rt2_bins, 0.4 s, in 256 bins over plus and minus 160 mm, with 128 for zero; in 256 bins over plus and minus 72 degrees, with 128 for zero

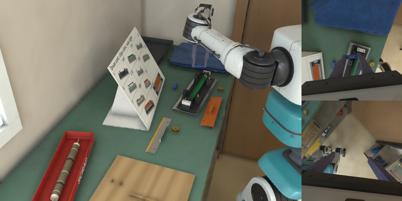R 290 -331 321, 0 0 -100, 0 -100 0, 128. L 613 146 96, 0 1 -100, -29 -96 -1, 45. Base. Camera -620 752 782, 80 -24 -55, -28 -96 1

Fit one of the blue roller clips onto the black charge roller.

0 128 128 128 128 128 128 0 117 109 120 128 128 90 185 128 128 128
